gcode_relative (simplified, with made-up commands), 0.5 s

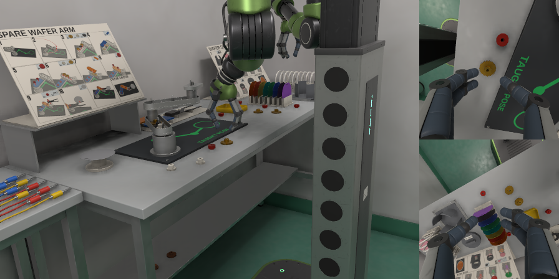R 260 -460 232, 0 0 -100, 36 93 0, 39, tips 0 -29 145, 12 28 146, -12 28 147. L 256 73 60, 0 0 -100, 98 17 0, 37, tips 0 28 145, 12 -26 147, -12 -27 147. Base. Camera -429 1112 403, 56 -77 -30, -82 -57 -6

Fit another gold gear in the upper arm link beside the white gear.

T1 G91 G1 X0.0 Y0.0 Z0.0 A0.0 B0.0 C0.0 S39.4
T2 G91 G1 X-0.9 Y0.4 Z-28.9 A0.0 B0.0 C0.0 S36.9
